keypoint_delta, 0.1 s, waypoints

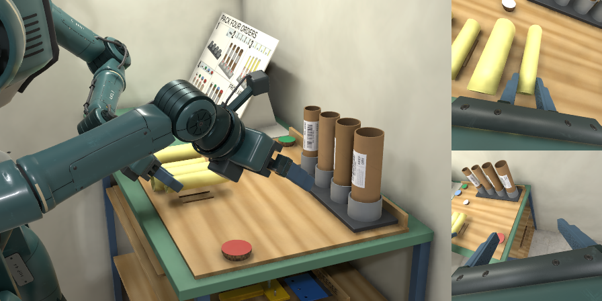R 58 394 868, 55 64 54, 70 -1 -71, 110. L -127 602 1272, 67 71 23, 37 -5 -93, 30. Base. Camera 656, -1 38 92, 100 3 0

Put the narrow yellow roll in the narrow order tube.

R500501499499499502500498502 L544426520515481498496518464 B501499500
